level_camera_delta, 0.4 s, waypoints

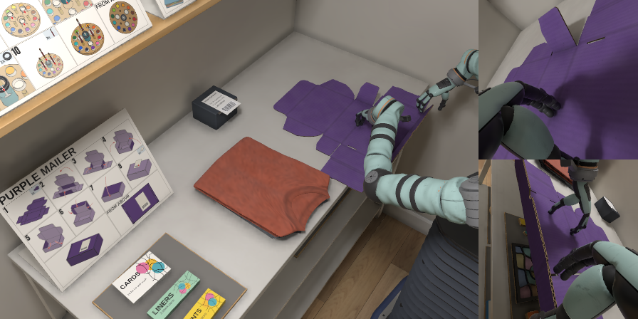R 654 1077 1271, -3 100 0, -99 -3 -11, 55, tips 12 6 105, 18 73 105, 3 73 105. L 430 1126 1211, -1 100 1, 30 2 -95, 70, tips 13 2 104, 18 -81 106, 3 -80 105. Base. Camera 1140, 0 72 69, 100 0 0

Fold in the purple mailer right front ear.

R470530530500503500501t500500500i500500500m500500500 L500510498499499500505t499503499i500501500m501495501 B500500500
